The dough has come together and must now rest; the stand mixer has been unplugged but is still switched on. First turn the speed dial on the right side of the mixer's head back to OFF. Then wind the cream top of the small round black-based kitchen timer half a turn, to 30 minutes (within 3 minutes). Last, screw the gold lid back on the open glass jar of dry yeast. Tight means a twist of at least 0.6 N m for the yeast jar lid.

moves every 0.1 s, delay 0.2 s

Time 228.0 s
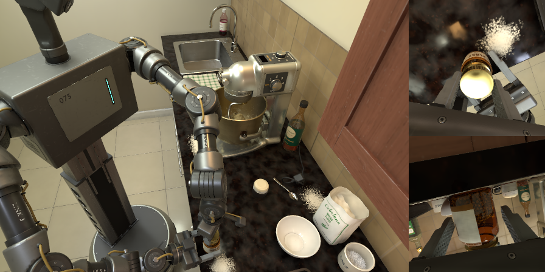C543 R509720351589523539460500592076e405662303 L505707349499600500452500413049e498616405

L500503500
L500502500
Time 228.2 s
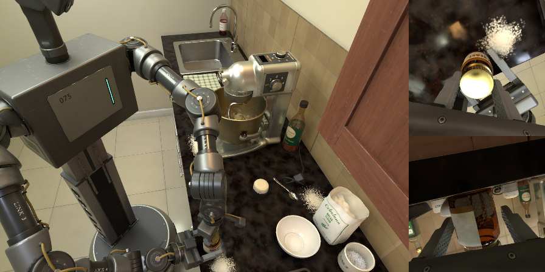C543 R509720351589523539460500592076e406662303 L505709349499600500452500413049e498616405

hold
R500500500500500500469
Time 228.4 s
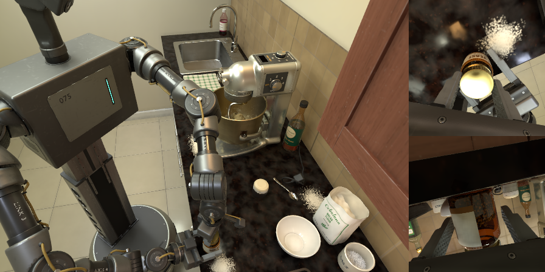C543 R509720351589523539460500592076e406662303 L505709349500600500452500413049e498617405

hold
hold
